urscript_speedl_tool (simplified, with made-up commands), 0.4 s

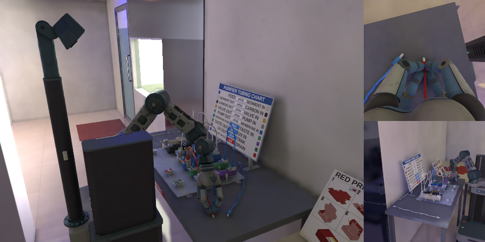R 111 709 946, 8 91 -40, -81 29 50, 11, tips 0 -14 157, 15 0 157, 0 16 158, -15 0 157. Base. Camera 728, -1 32 95, 100 2 0

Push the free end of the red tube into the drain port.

speedl(in_tool([0.019, -0.019, -0.065, -0.01, 0.01, 0.03]), a=5)
rq_move(255)
set_thumb([0.000, 0.000, 0.000])
set_index([0.000, 0.000, 0.000])
set_middle([0.000, 0.000, 0.000])
set_ring([0.000, 0.000, 0.000])
set_base([0.000, 0.000, 0.000])
